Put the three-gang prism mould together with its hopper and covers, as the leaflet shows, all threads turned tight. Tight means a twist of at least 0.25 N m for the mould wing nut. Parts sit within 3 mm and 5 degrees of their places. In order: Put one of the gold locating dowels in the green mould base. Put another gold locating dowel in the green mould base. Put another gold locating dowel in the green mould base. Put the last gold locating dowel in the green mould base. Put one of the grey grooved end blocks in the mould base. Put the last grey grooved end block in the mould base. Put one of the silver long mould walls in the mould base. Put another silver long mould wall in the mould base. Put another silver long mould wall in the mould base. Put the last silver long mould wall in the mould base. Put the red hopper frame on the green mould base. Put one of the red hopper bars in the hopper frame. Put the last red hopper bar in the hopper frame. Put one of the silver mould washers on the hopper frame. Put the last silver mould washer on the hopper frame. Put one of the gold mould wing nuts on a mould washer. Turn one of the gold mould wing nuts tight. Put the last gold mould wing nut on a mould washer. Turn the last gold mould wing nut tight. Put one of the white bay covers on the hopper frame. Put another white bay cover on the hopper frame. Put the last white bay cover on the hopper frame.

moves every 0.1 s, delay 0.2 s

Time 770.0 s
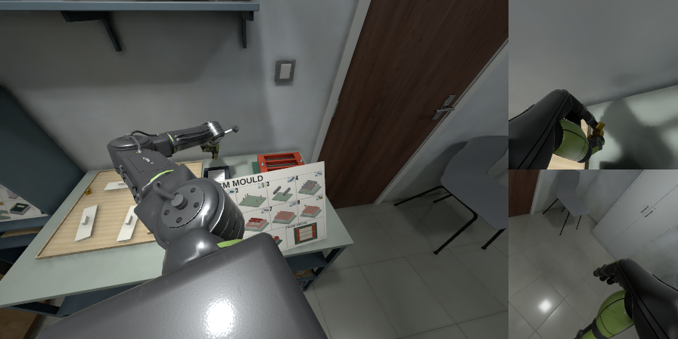C543 R612556173500600500591500542096t515488623i521606624m504606625r487607622l472604602e562552107 L460632417501600501555500417003t515466624i516441626m507455562r490458556l478458551e428565334 E566543

L555489501
L555490500500501500500
L555490499500502500500
L555490498
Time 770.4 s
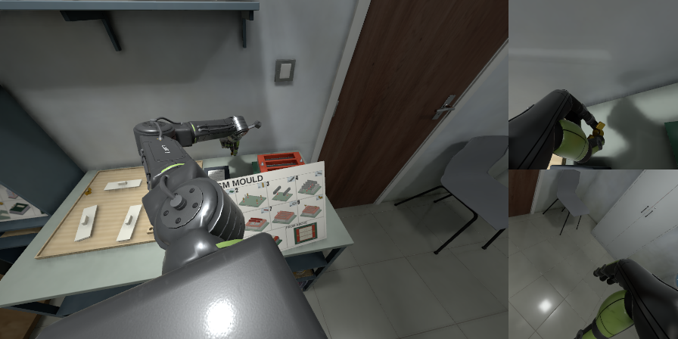C543 R612555173500600500591500542096t515488623i521606624m504606625r487607622l472604602e562552107 L484627418501600500553500415003t515466624i516441626m507455562r490458556l478458551e440560345 E566543

L555491496500501500500
L555491494500502500500
L554491493
L554492492500502500500
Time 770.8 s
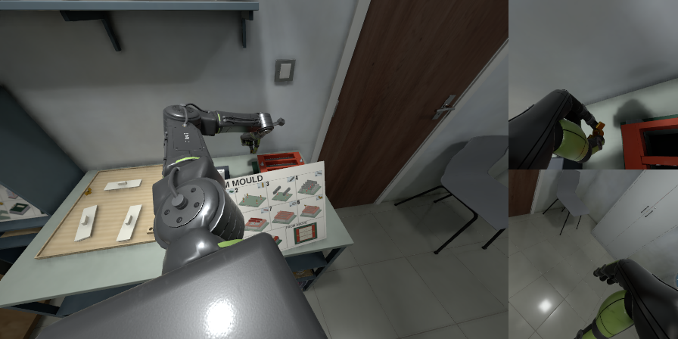C543 R612556173500600500591500542096t515488623i521606624m504606625r487607622l472604602e562552107 L505624416500600500551500414003t515466624i516441626m507455562r490458556l478458551e457554354 E566543

L555492491
L554492490500501500500
L554491490500501500500e548490503
L554491491500502500500e550491500
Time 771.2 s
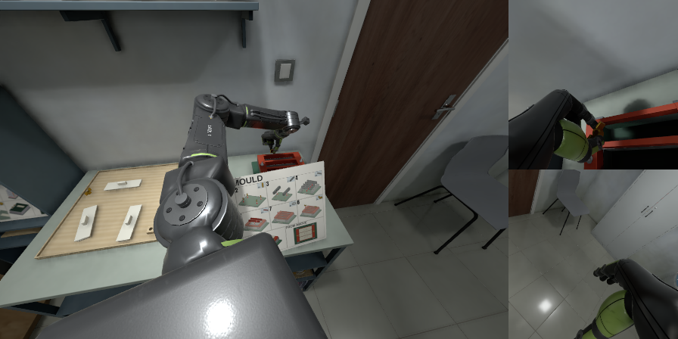C543 R612556173500600500591500542096t515488623i521606624m504606625r487607622l472604602e562552107 L532621412500600500550500413003t515466624i516441626m507455562r490458556l478458551e476550358 E566543

L552494492
L548500491500501500500
L537507493500501499500
L519515496500501499500
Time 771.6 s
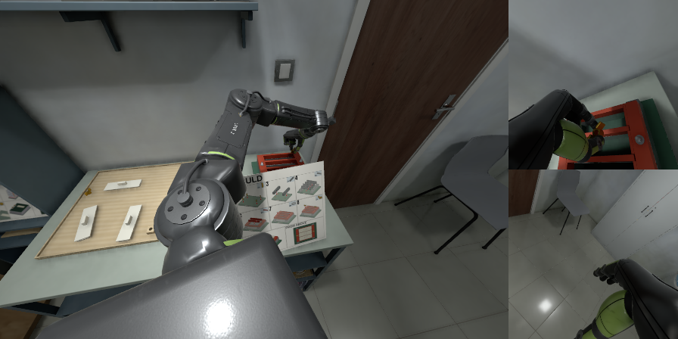C543 R611556173500600500591500542096t515488623i521606624m504606625r487607622l472604602e562552107 L554620409499600500548500412003t515466624i516441626m507455562r490458556l478458551e497548357 E566543

L505514499
L499506500
hold
hold
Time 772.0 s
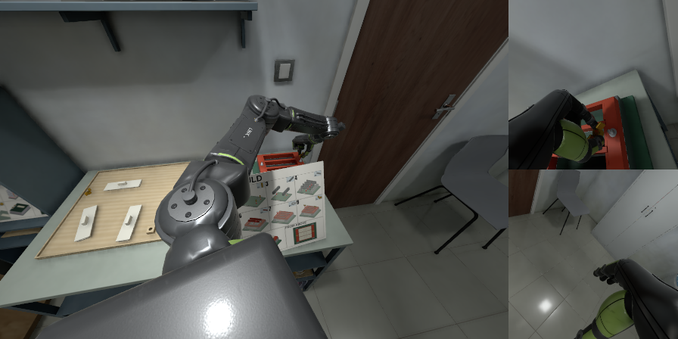C543 R611556173500600500591500542096t515488623i521606624m504606625r487607622l472604602e561552107 L557625409500600500547500412003t515466624i516441626m507455562r490458556l478458551e503551355 E566543

hold
Lt503489497r500499500
hold
L498499499
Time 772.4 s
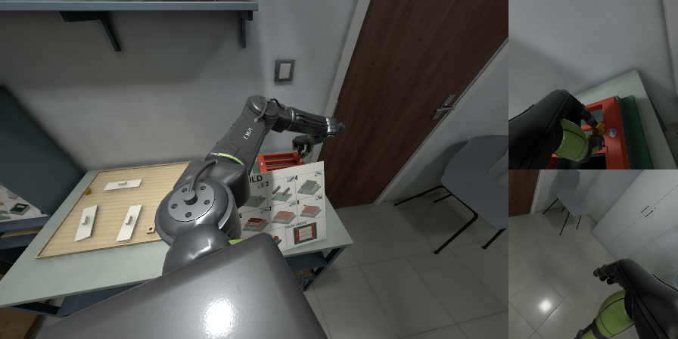C543 R611556173500600500591500542096t515488623i521606624m504606625r487607622l472604602e562552107 L557625409500600500547500412003t516466624i516441626m507455562r490457556l478458551e503551356 E566543

hold
hold
hold
L502502502502500500500
